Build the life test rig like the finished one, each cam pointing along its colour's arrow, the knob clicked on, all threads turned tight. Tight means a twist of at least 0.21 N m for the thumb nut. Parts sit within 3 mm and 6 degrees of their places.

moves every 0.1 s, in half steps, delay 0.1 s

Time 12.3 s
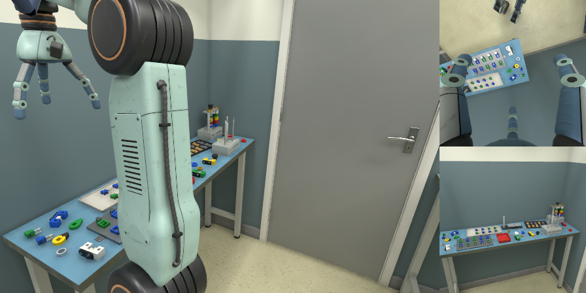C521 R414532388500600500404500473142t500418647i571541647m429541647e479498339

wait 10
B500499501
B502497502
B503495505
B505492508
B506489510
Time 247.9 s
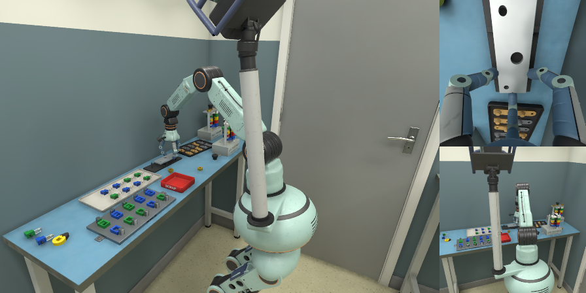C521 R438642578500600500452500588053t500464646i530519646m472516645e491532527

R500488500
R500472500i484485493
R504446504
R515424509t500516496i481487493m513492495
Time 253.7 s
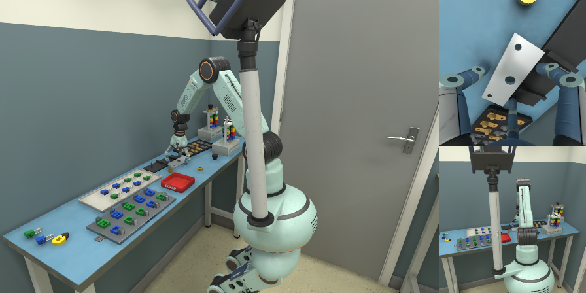C521 R448645568491599506415489552089t500447647i545526647m454527647e498522521

Rt500512500i490494500m510494500
hold
Rt500512500i489494500m510494500
Rt500499500i490494500m504497500
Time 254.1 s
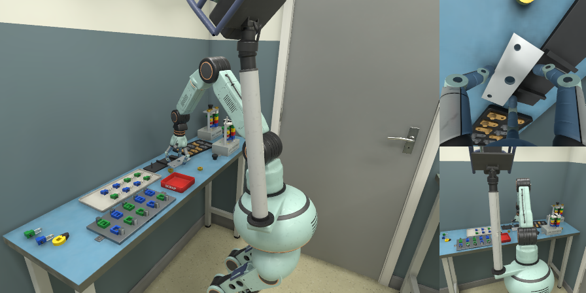C521 R448645568490599507416488552072t500457647i539523647m462522647e498522520

Rt500498500i499500500m504497500
Ri502500500m505496499
hold
hold
Rt500503499i497498500m502498500
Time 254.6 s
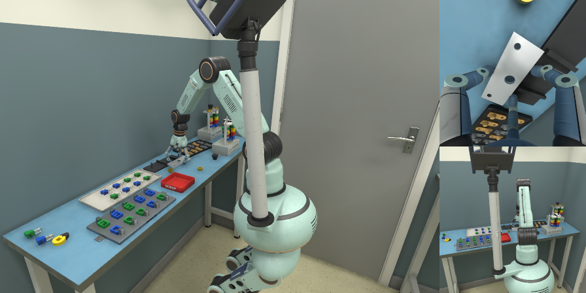C521 R448645569490599507416488552069t500455647i538522646m467520646e498522520

Rt500507499i493495499m506496499
Rt500510498i488493498m510493497
Rt500510498m511493497
Rt500512498i490493498m509492497
Rt500511498i492493498m507493498
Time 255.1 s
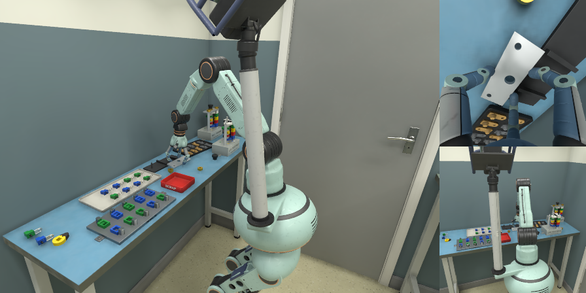C521 R448645568490599507416488553060t500457646i530520645m472520645e498522520

Rt500508499i497496500m503495500
Rt500507499i499496500m501495500
R500496500
R500490500
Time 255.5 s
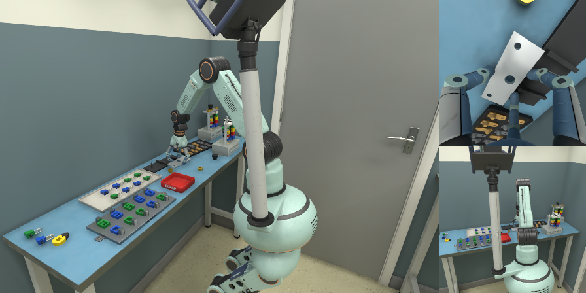C521 R448645568491599507416489552058t500457646i529520646m473520646e498522520

R500484500
R502484500t500507499i496496499m504495499
R500480500t500507499i494496498m505496498
R500478500t500500501i503502501m495503501
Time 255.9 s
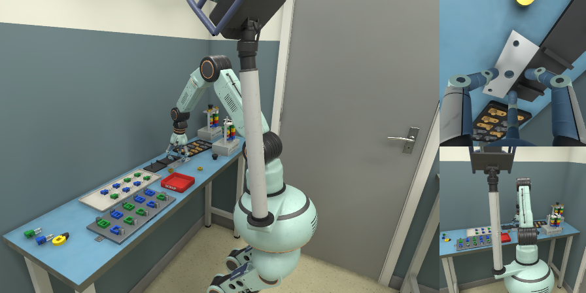C521 R449641568491599507416489552045t500467645i526515645m476514645e499520519

R500482500i505503502
hold
Rm497502501
Rt500497500i503502500m497502500
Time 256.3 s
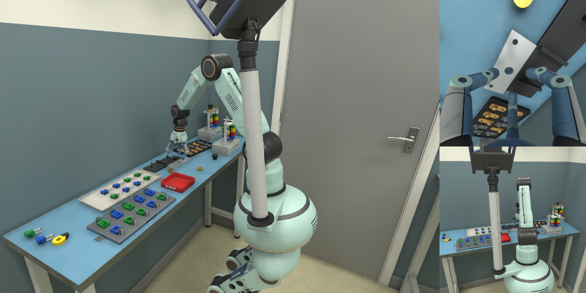C521 R449639568491599507416489552055t500464646i530518647m469518646e500519518

R496500502t500486500i513507500m487507500
R488500507500500502500t500483500i515509500m485509500
R483500509
R483500511502500504500m493504500
R483500511
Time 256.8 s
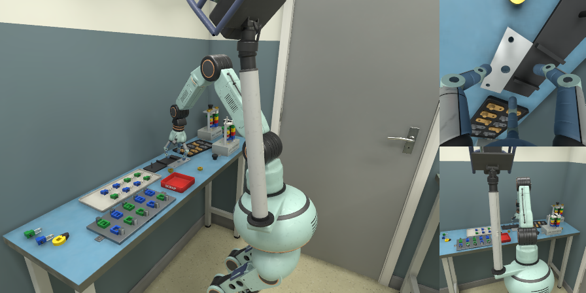C521 R446639570490599507416488552087t500448646i544526647m456526646e499520519

R481500511
R481500509500498504500
R481500511
R483502511502500502500
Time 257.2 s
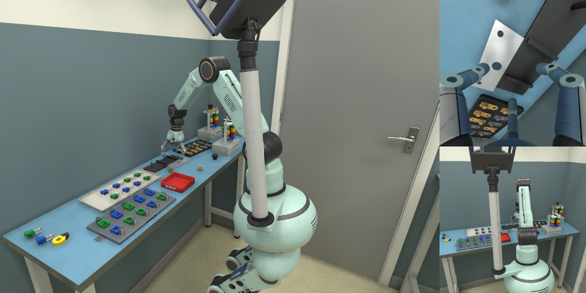C521 R442639572487599508416485552089t500447646i545526647m454526646e498522520

R485504509502500502500
R488506507
R494510504
R498510502
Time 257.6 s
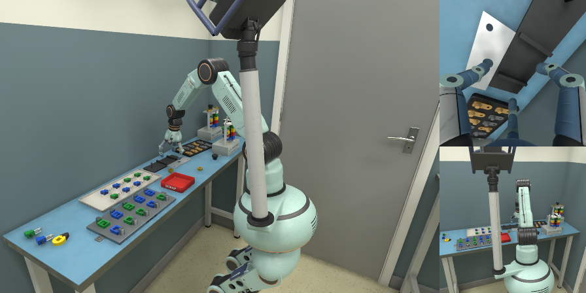C521 R439640574486599509416484551089t500447646i545526647m454526646e496524522

R500508500
hold
hold
hold
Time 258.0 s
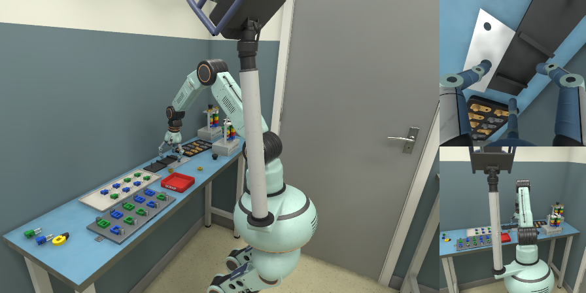C521 R439641574486599509416484551089t500447646i545526647m454526646e496525522

R500504500
R500508498
R502510498
R502510500
R504508498
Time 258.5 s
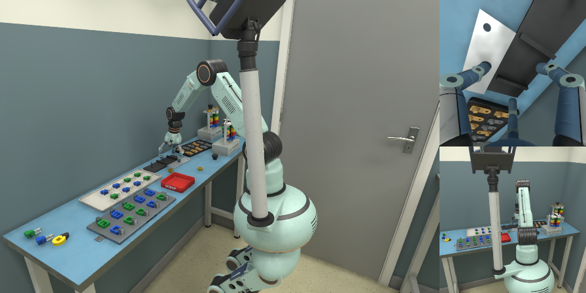C521 R439643574486599509416484551089t500447646i545526647m454526646e495525522

R508504495
R510500493
R510500493
R510500493
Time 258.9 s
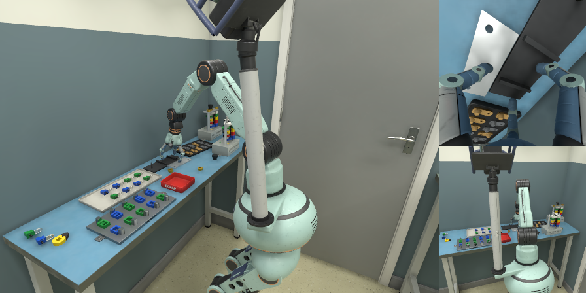C521 R440643573486599509416484551089t500448646i545526647m454526646e496524522

R512500493t500498500
R512500493
R510500493t500497500
R510500493
